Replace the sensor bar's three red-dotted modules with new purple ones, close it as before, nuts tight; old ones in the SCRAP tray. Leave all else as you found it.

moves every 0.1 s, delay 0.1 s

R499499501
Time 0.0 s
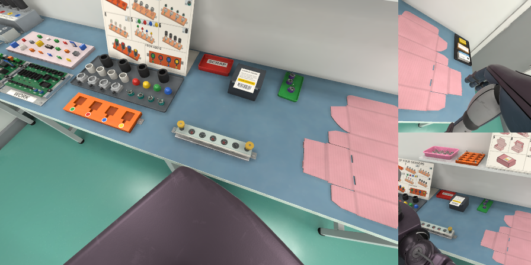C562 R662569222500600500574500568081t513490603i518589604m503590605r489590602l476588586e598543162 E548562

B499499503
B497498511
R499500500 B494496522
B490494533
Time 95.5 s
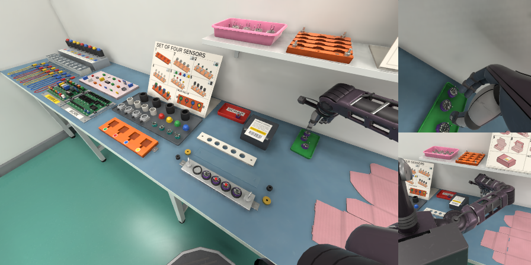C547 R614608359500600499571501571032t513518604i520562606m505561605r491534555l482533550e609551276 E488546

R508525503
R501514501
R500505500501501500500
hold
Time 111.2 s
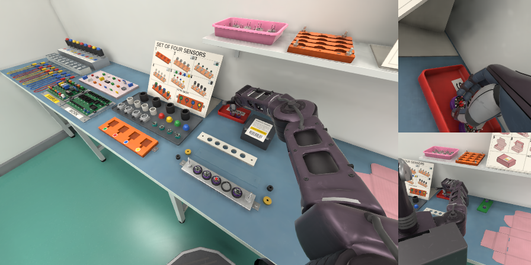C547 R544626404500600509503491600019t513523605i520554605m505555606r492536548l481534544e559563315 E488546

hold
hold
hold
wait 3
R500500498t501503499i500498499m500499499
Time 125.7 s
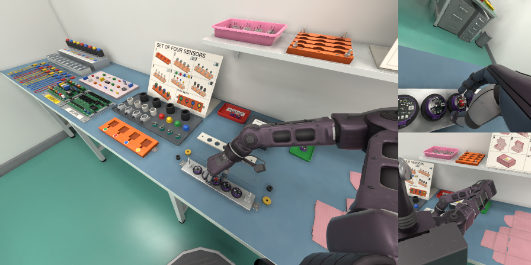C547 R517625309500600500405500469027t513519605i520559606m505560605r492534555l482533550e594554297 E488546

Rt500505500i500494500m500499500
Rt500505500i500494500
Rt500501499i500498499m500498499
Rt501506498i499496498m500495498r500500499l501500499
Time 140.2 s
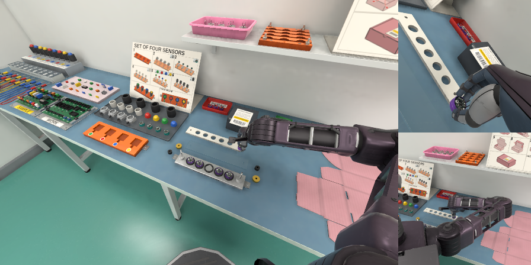C547 R542617341500600500504500600019t512522604i520553605m505554606r492536547l482535543e601560289 E488546

R486499519500494500500 B490514476
R485499519501494500500 B491514476
R485499518501495500500 B491513476
R486500518500495500500 B491513476
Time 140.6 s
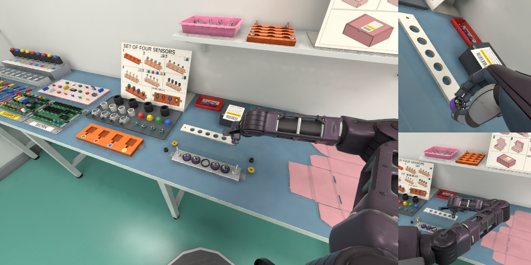C547 R537617349500600500497500600019t512522604i520553605m505554606r492536547l482535543e596560294 E488546

R486500517500495500500 B491513476
R485499516501495500500 B491513477
R486499515501495500500 B491512478
R486499514500496500500 B492511480
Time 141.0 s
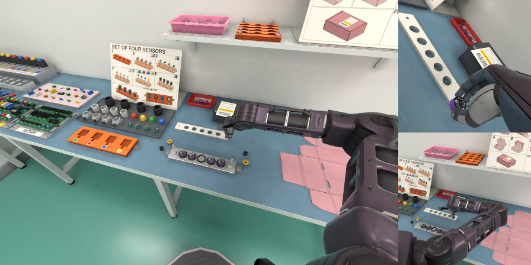C547 R531617356500600500490500599019t512522604i520553605m505554606r492536547l482535543e591560299 E488546

R487499513500496500500e489497509 B492511481
R488500512500496500500e487497510 B493510482
R489499510501496500500 B494509484
R490500509501497500500 B494508486
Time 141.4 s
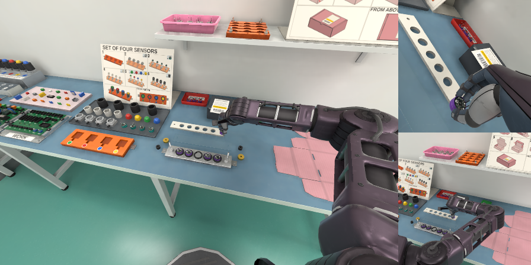C547 R526617362500600500484500599019t512522604i520553605m505554606r492536547l482535543e586560303 E488546

R491500509500497500500 B495507487
R491499507 B496506489
R493499505500498500500 B496505491
R494500504 B497504493
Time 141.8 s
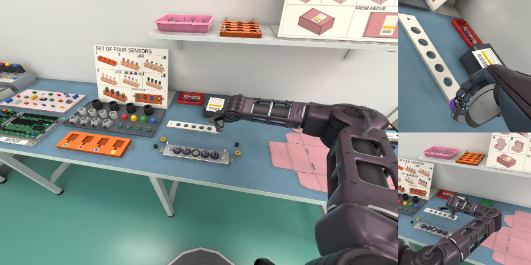C547 R522617366500600500480500598019t512522604i520553605m505554606r492536547l482535543e582560306 E488546

R496500502t500509498 B498503494
R497499501500499500500
hold
R499499500
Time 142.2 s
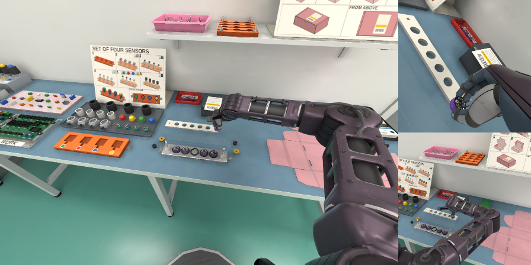C547 R521618367500600500478500598019t512522604i520553605m505554606r492536547l482535543e581560306 E488546

hold
hold
R495494494500503500500
R489489488500506500500
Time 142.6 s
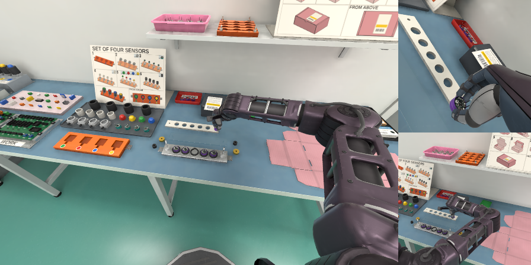C547 R521617367500600500478500598019t512522604i520553605m505554606r492536547l482535543e581560306 E488546

R479487478500513500500
R470489469500519500500e481493511
R463493461500523500500e468484517
R459499458500524499500
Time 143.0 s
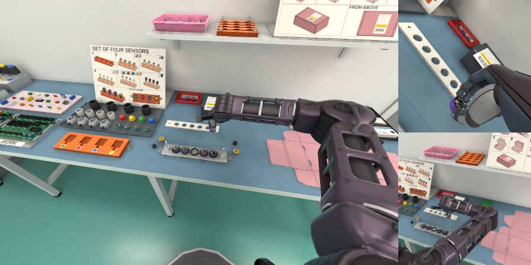C547 R513614360499600500494500600019t512522604i520553605m505554606r492536547l482535543e577558309 E488546

R462504460500523499500e444459518
R468510466500520499500e440454513
R481513478500515499500e452469507
R490518487500508500500e469488503
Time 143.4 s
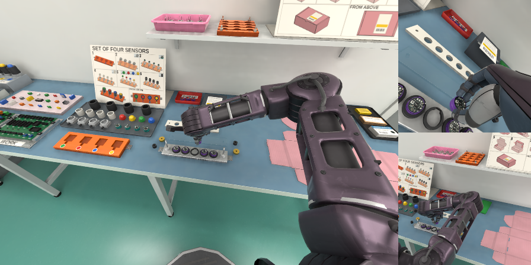C547 R499615344500600500524500597019t512522604i520553605m505554606r492536547l482535543e557545315 E488546

R497519495500503500500e483499502
R499516498500501500500e489501501
R499509499
hold
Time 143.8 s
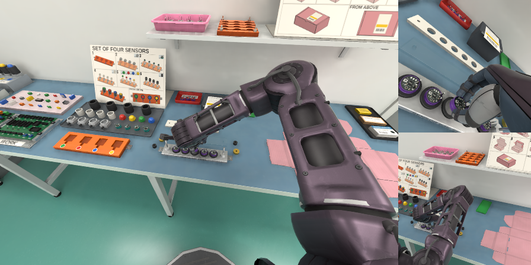C547 R497622341500600500532500595019t512522604i520553605m505554606r492536547l482535543e547542316 E488546

hold
hold
hold
R499499499504502499500e491495500
R499499498507504498500e483492500
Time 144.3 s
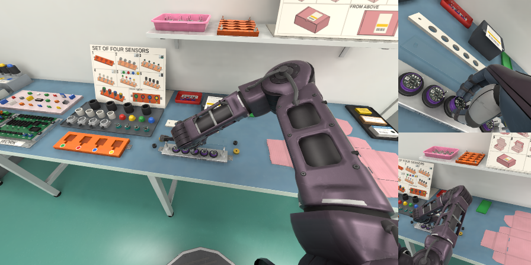C547 R497623341500600500532500595019t512522604i520553605m505554606r492536547l482535543e547542316 E488546

R498500497508505497500e480493500
R498502497507504498500e480494499
R499504498
R500505499e491498499
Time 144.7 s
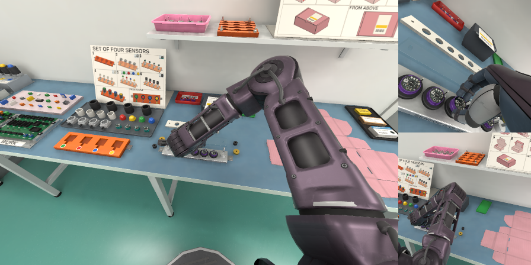C547 R497624341503599510537489592019t512522604i520553605m505554606r492536547l482535543e540540316 E488546

R500504499
hold
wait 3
R499500500t501504499i499497499m500498499
Rt501500500i500499500m500499500
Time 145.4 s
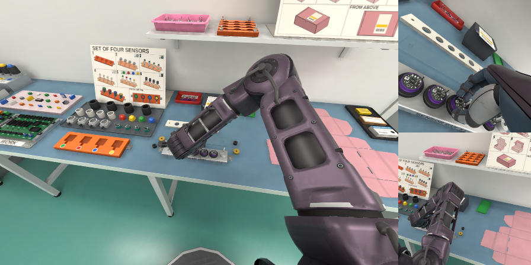C547 R497625341503599511537489592019t512522604i520553605m505554606r492536547l482535543e538539316 E488546

R499500499t500498500i500502500m500502500
Rt500496500i500505500m500505500
Rt500490500i500513500m500513500r500500501l500500501
R499499499t500483500i500519500m500518500r500497503l500499503
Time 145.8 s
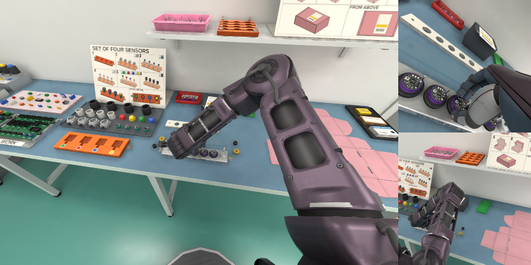C547 R497625341503599511537489592024t512519604i520555605m505556606r492536547l482535543e537540316 E488546

R499493499t501488500i500515500r500499504
R499486501t501494500i500508500r500499503l501498503e498486497
R499479510500498500500m500502500r500500505l501499503e501480495
R498478522499496500500l501499502
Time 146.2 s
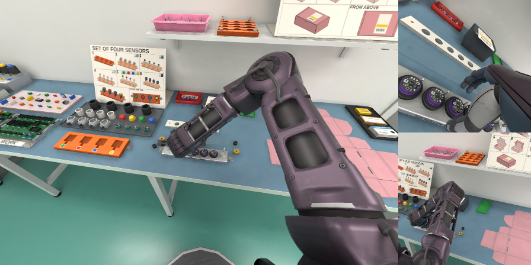C547 R497623341503599511537489592055t512505605i520573606m505573606r492535551l482533546e537537315 E488546

R497481538497493500500r500500504
R495486550496492500500l500500501
R494493556495491501500r500500501l500500501e512522506
R494500557496490501500l500500501e510535508
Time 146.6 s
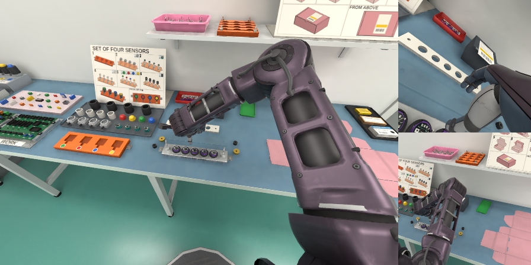C547 R495615355503600507530492595056t513505605i520573606m505573606r492534555l482532549e540534314 E488546

R496508555496490501500l500500501e501538507
R496513549497491501500e488533505
R496516534498494501500
R497517519
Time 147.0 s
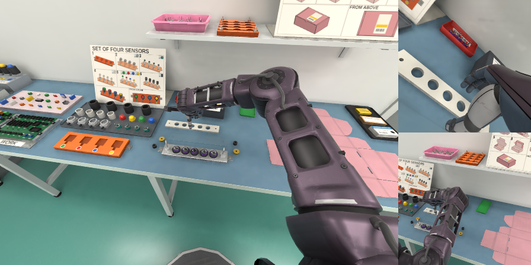C547 R493618377501600500517500599056t513505605i520573606m505573606r492534555l482532550e540547317 E488546

R498512507500498501500
hold
R500500499501500500500
hold
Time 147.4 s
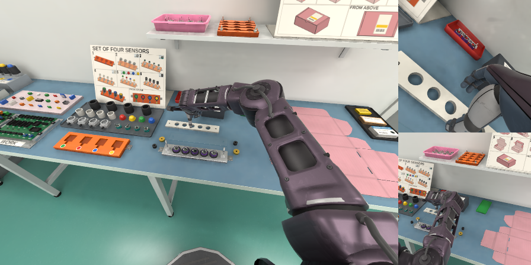C547 R493622382500600499513501599056t513505605i520573606m505573606r492534555l482532550e538553317 E488546

hold
hold
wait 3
R499499498
hold
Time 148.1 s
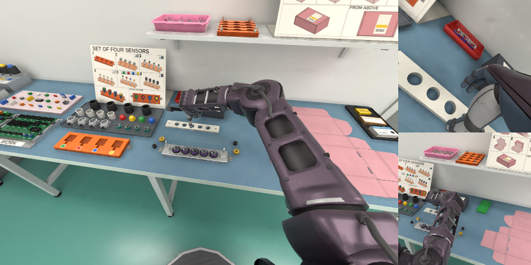C547 R493622382500600500514500599056t513505605i520573606m505573606r492534555l482532550e538553317 E488546

R499499499
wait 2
R499509498500501500500
R499518498
R499521499500501500500
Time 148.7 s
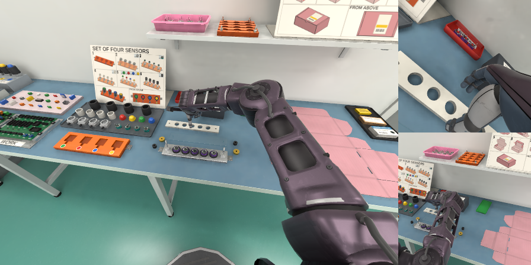C547 R493623382500600500515500599056t513505605i520573606m505573606r492534555l482532550e537553317 E488546

R499517499
R500510499
hold
hold
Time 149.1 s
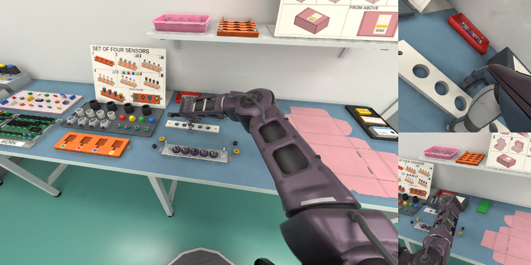C547 R492630382500600500515500599056t513505605i520573606m506573605r492534555l482532550e536558317 E488546

Rt500504500i500497500m500495500
hold
Ri500497500
Rt500505500i500496500
Rm499495500
Rt500505500i500496500
Ri500496500m499500500
Rt500505500i500496500
Ri500496500m500501500
hold
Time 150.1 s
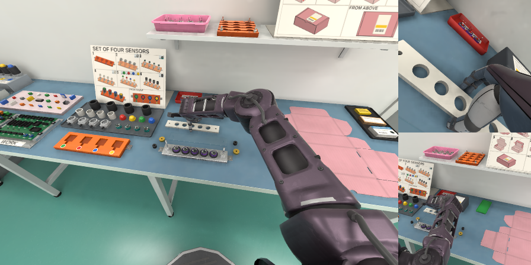C547 R492630382500600500515500599049t513509605i521570606m505572605r492534555l482532550e536558317 E488546

Rt500505500
hold
Ri499500500
Ri499498500m500498500
Rt501514498i499493499m500493499r500500498l500501499
Rt502525495i499488498m500487498l501500498
R500502499t502529493i499484498m500486497r500500497
R500496499t502528492i499484497m500486497l501500498
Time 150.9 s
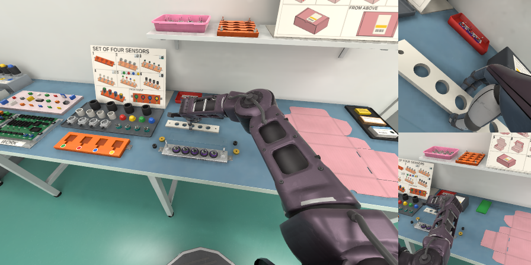C547 R492630382500600500515500599040t513515604i520567605m505567605r492534554l482533549e536558318 E488546

R500488499r500500498l500500498
R500476497i498484497m499486497r500500498l500500498
R500466492r500500498l500500498e508473500
R500459480
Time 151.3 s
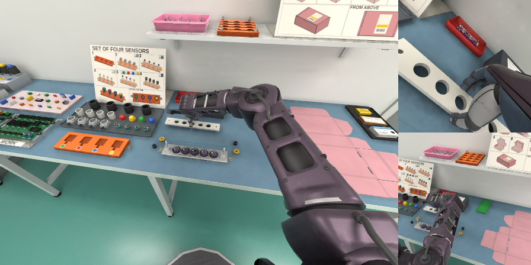C547 R493624381500600500515500599038t512515604i520566605m505566605r492534551l482533546e537555317 E488546

R502458467r500500498l500501498
R504464455
R505473448500499500500r500500498e526469492
R504483444e521475492
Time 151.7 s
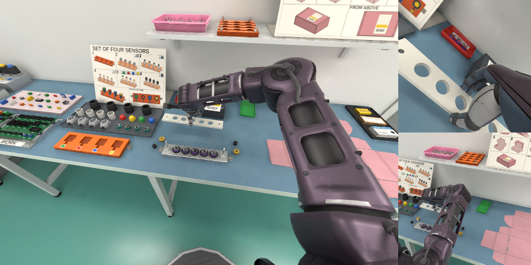C547 R494609368500600501515499599038t512515604i519566605m505566605r492534549l482534544e546541316 E488546

R504490442e518480492
R504500447499499499500r499501499l500501499e512490495
R504507455e507497498
R502512471e502504501
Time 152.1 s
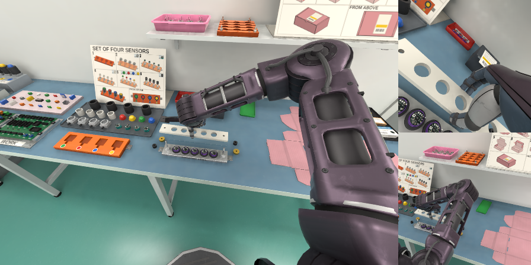C547 R496607347500600501514499599038t512515604i519566605m505566605r492534548l482534543e553533313 E488546

R500514486e499506502
R499510495500500500500
R499504498r500501499
hold
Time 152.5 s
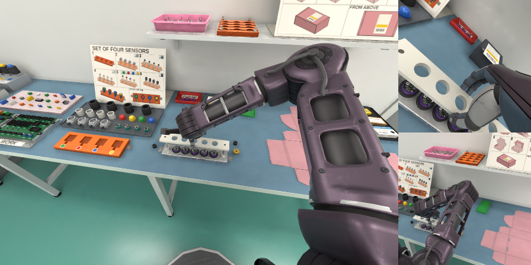C547 R497611341500600501514499599038t512515604i519566605m505566605r491535548l482535543e553534313 E488546

hold
hold
R499502499499499499500
R499504498499499498500
R499505498
